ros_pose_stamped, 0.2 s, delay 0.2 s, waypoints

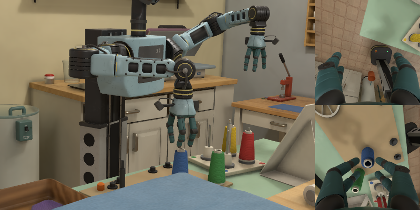R 443 -365 141, 0 0 -100, -79 61 0, 34, tips 18 -25 131, 19 26 131, -19 25 131, -19 -25 131. L 449 298 316, 0 0 -100, 0 -100 0, 112, tips 19 66 131, 19 -66 131, -19 -66 131, -19 66 131. Base. Camera 1076 -1655 524, -48 86 -19, 87 49 3
right_pose: {position: {x: 0.4427, y: -0.3646, z: 0.1413}, orientation: {x: -0.440, y: 0.898, z: -0.002, w: 0.000}}
right_gripper: {position: 0.0342}
right_thumb: {thumb_x: 0.0182, thumb_y: -0.0249, thumb_z: 0.1312}
right_index: {index_x: 0.0186, index_y: 0.0255, index_z: 0.1314}
right_middle: {middle_x: -0.0186, middle_y: 0.0255, middle_z: 0.1310}
right_ring: {ring_x: -0.0186, ring_y: -0.0254, ring_z: 0.1312}
left_pose: {position: {x: 0.4485, y: 0.2984, z: 0.3158}, orientation: {x: 1.000, y: 0.000, z: -0.001, w: 0.000}}
left_gripper: {position: 0.1117}
left_thumb: {thumb_x: 0.0186, thumb_y: 0.0661, thumb_z: 0.1310}
left_index: {index_x: 0.0186, index_y: -0.0661, index_z: 0.1310}
left_middle: {middle_x: -0.0186, middle_y: -0.0661, middle_z: 0.1310}
left_ring: {ring_x: -0.0186, ring_y: 0.0661, ring_z: 0.1310}
base: {forward: 0.0000, left: 0.0000, turn_left: 0.000}

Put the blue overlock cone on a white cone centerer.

right_pose: {position: {x: 0.4434, y: -0.3631, z: 0.1417}, orientation: {x: -0.440, y: 0.898, z: -0.002, w: 0.001}}
right_gripper: {position: 0.0350}
right_thumb: {thumb_x: 0.0182, thumb_y: -0.0248, thumb_z: 0.1312}
right_index: {index_x: 0.0186, index_y: 0.0264, index_z: 0.1314}
right_middle: {middle_x: -0.0186, middle_y: 0.0254, middle_z: 0.1310}
right_ring: {ring_x: -0.0186, ring_y: -0.0253, ring_z: 0.1313}
left_pose: {position: {x: 0.4486, y: 0.2990, z: 0.3156}, orientation: {x: 1.000, y: 0.000, z: -0.001, w: 0.000}}
base: {forward: 0.0002, left: 0.0005, turn_left: 0.000}
